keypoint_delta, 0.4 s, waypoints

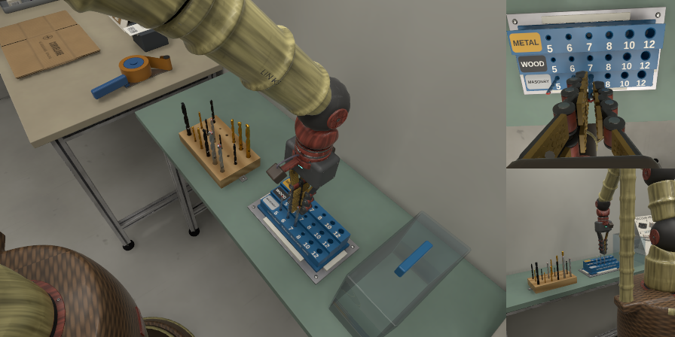R 101 590 383, 0 100 0, 60 0 -80, 5. Camera 1576, -1 77 64, 100 1 0

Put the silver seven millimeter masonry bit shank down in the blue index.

R500501500491499513509500489
